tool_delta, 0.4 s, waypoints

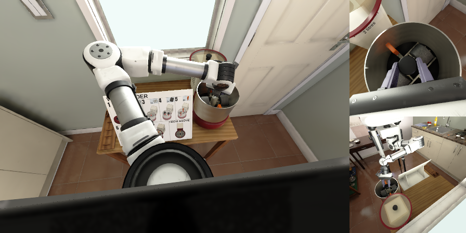R 227 447 436, 27 83 49, 88 -1 -48, 41. Base. Head -6 58. Camera 1431, 0 85 53, 100 0 0

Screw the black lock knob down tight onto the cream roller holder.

R499500502501500501490 B500500500
